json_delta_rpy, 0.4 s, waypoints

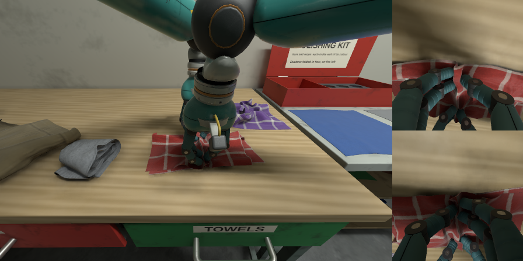R 428 -16 840, 16 6 -99, -12 99 4, 0, tips 0 -9 147, 12 11 147, -12 6 148. L 516 -6 839, -17 2 -99, 10 -99 -4, 7, tips 0 12 146, 12 -13 147, -12 -10 148. Base. Head 0 33. Camera 196 0 1056, 84 0 -54, 0 -100 0

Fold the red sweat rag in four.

{"right": {"position": {"x": 0.2, "y": -1.5, "z": -2.7}, "rotation": {"roll": -0.4, "pitch": 0.1, "yaw": 0.0}, "thumb": {"thumb_x": 0.0, "thumb_y": 24.8, "thumb_z": -14.1}, "index": {"index_x": 0.0, "index_y": -17.0, "index_z": -8.1}, "middle": {"middle_x": 0.0, "middle_y": -20.1, "middle_z": -11.1}}, "left": {"position": {"x": 0.0, "y": 0.4, "z": -2.5}, "rotation": {"roll": 0.0, "pitch": 0.2, "yaw": 0.0}, "grip": 0.00, "thumb": {"thumb_x": 0.0, "thumb_y": -14.5, "thumb_z": -6.5}, "index": {"index_x": 0.0, "index_y": 10.3, "index_z": -3.4}, "middle": {"middle_x": 0.0, "middle_y": 14.9, "middle_z": -5.8}}, "base": {"forward": 0.7, "left": 0.0, "turn_left": 0.0}, "head": {"pan": 0.7, "tilt": 0.0}}
